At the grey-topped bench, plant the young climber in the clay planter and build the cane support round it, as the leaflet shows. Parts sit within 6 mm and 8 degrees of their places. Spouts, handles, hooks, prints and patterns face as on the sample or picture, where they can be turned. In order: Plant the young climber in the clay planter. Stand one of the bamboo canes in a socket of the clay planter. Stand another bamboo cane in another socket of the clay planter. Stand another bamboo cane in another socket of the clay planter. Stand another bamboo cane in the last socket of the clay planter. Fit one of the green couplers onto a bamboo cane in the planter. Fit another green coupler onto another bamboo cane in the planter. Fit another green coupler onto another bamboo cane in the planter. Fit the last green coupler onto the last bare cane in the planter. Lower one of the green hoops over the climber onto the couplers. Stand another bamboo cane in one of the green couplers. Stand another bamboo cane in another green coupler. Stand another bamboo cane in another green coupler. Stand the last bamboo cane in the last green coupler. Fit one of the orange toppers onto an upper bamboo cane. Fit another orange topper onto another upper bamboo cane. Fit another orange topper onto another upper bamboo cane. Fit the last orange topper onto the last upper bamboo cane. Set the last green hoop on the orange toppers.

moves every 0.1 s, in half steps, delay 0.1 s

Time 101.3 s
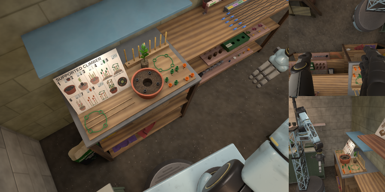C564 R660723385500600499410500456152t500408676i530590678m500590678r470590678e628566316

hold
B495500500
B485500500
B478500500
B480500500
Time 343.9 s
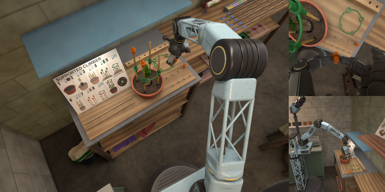C564 R538739427499600500564501577019t500475658i530609669m500518661r470611668e559610329

R467398507500506500500i500497502m500483491r500502498
R458402502498506500500
R451404497498506500500t500512494i500497502m500481490r500500499
R443410495500506500500t500513493m500481489r500495503
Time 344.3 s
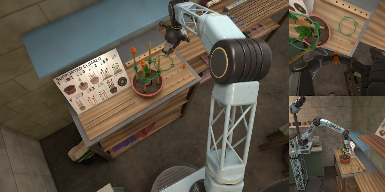C564 R530714428499600500568501573019t500475659i530605671m500518661r470612667e554603322

R434416494500506500500i500497501m500480489r500492505
R425424489498506498500t500514492i500497501m500480488r500492505
R421434488498506498500i500497501m500479488r500493504
R421450488498506500500t500515492i500497502m500478487r500494503e471500494
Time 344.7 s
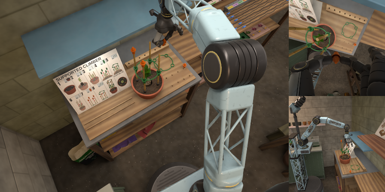C564 R515696426500600500572500570019t500475659i530601673m500518661r470604672e547600318

R431468488500506500500e475502498
R456490493t500516491i500497502m500477486r500495502
R477504495500502500500
R492508499i500497501r500496502
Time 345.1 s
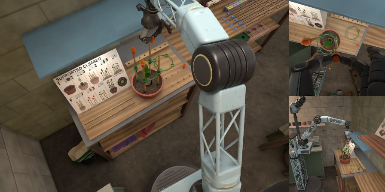C564 R503691424500600500574500567019t500476659i530598675m500518661r470598674e543601318

hold
R500500500
hold
hold
hold
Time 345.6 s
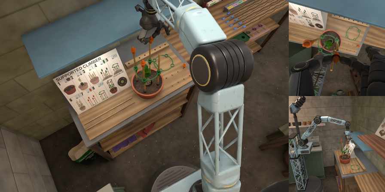C564 R502691424500600500574500567019t500476659i530595676m500518661r470595676e542601318

hold
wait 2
R497502507496500499500
R494506513493500497500
R494510515495500497500
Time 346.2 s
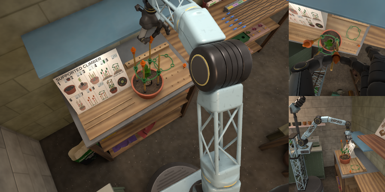C564 R501692426501600497574501567019t500476659i530595676m500518661r470595676e541603320

R497510509497500496500
R500508502
R498510502
R498512502
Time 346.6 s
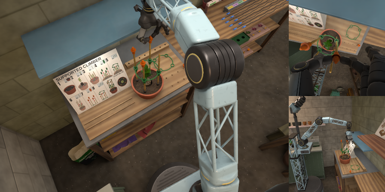C564 R501694427503600496574501567019t500476659i530595676m500518661r470595676e540606323

R500512498
R500510498
hold
hold
hold
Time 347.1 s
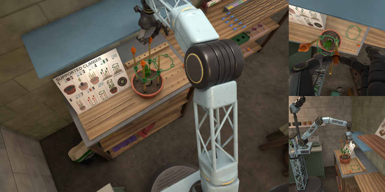C564 R501695427502600497574501567019t500476659i530595676m500518660r470595676e540606323

R500510500
R500512500
hold
hold
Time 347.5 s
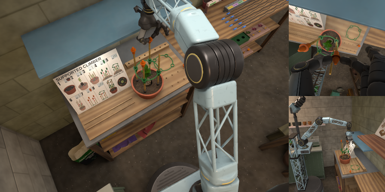C564 R501695427502600497574500567019t500476659i530595676m500518660r470595676e540606323

R500514498
R500516498
R500516500
hold
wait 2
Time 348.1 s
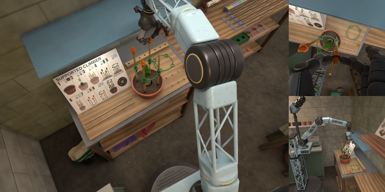C564 R501695427502600497574500567019t500476659i530595676m500518660r470595676e540606323

R500502500
R500488500
R505482493
R510480486
R512484486
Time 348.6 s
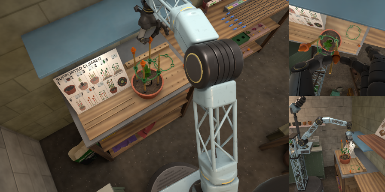C564 R502693426503600496574501567009t500479657i530595676m500512658r470595676e540604321

R509492491t500514493i500499500m500481489r500499500
R507496495
Rm500480489
Rt500515492m500479488
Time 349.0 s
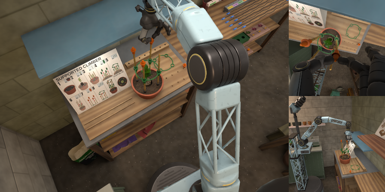C564 R503692424502600496574501567008t500480658i530594676m500512659r470594676e541603320

hold
R500500498
Rt500516490m500479486
hold
hold
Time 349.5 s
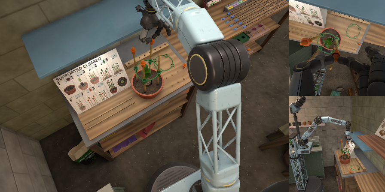C564 R503692424502600496574501567008t500480659i530594676m500512660r470594676e541603320

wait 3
R495500505
R488502512
R484502517
R484504515
R489510510
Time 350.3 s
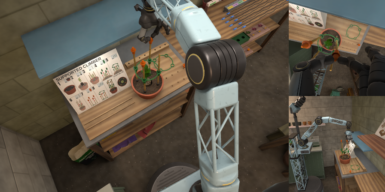C564 R501692427503600496574501567008t500480659i530594676m500512659r470594676e539605322

R493514505
R496520503
R498524502
R500530500m500481490
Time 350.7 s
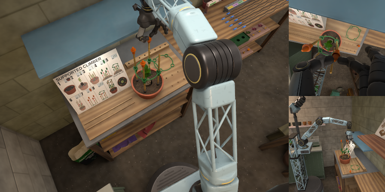C564 R500693428502600497574501567007t500480659i530594676m500510656r470594676e539606323

R500536502
R500538502
R500538502
R500538502t500517491m500484496
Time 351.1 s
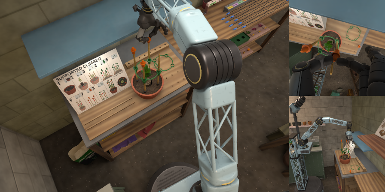C564 R500694427502600497574501567007t500478658i530594676m500509652r470594676e539606323

hold
hold
hold
hold
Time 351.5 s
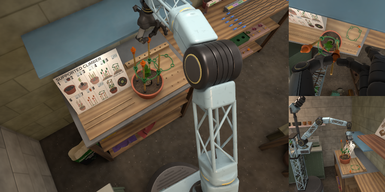C564 R499695427501600497574501567007t500478658i530594676m500509651r470594676e539607323

hold
R502524502t500512495m500488499
R500516500t500504499m500496500
R500508500t500499500m500499500
R500504500m500500499
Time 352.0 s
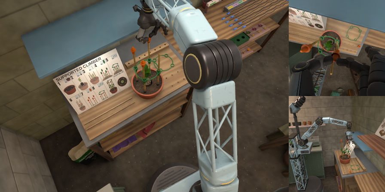C564 R500694427502600496574501567007t500478658i530594676m500509651r470594676e539606323

R500502500t500499500m500501500
R500500500t500499500
R500498500t500496500i500502499m500504502r500502499
Rt500493500i500513494m500512505r500513494
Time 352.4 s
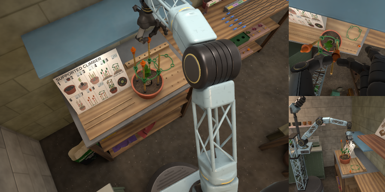C564 R500694427502600496574501567009t500476658i530594676m500510651r470594676e539606323

R498498498t500491501i500520489m500517507r500520489
Rm500515506r500519488
R498498498i500515489m500510504r500516489
R498498498i500512491r500511492
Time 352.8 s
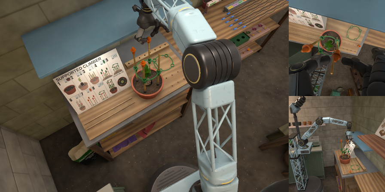C564 R499694427503600496574501567035t500468658i530613666m500526658r470614665e538606323

Rt500500499r500507494
Ri500505496
Rr500502498
Rr500505496
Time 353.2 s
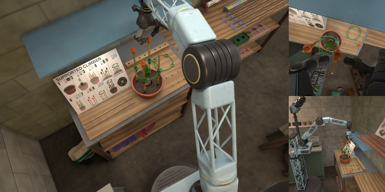C564 R499694427503600496574501567039t500467657i530623658m500530660r470620661e538606323

Ri500501499
Rm500501501r500503497
hold
Rm500501500
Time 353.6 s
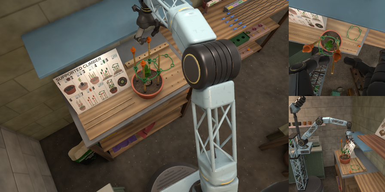C564 R499694427503600496574501567039t500468657i530624657m500530660r470625657e538606323

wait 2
R502500498508500501500
R502502498518500501500
R501504494524500500500e511460456
R499506496526500500500
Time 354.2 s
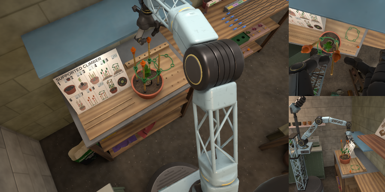C564 R499694427502600505574495567039t500468657i530625657m500531660r470625657e540600317

R500508500522500501500
R498506498514500500500
R500504498508500499500
hold
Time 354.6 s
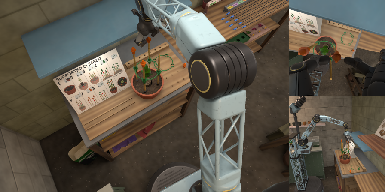C564 R499695427502598518574486566039t500468657i530625657m500531660r470625657e540596311

hold
hold
Rt500502500m500498500
Rt500505500m500495500
hold
